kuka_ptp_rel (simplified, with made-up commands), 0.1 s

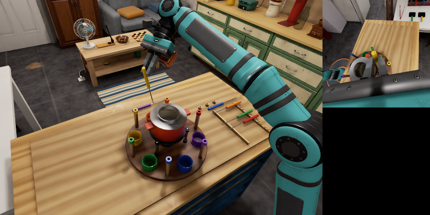R joints -3 16 62 45 111 86, 741 180 345, -24 65 -72, 94 35 0, 12. Camera 223 486 726, 59 -43 -68, -57 -82 3

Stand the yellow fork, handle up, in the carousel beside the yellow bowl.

PTP_REL {A1 0.34, A2 0.67, A3 0.18, A4 3.85, A5 -1.22, A6 1.16}
GRIP(0.0)
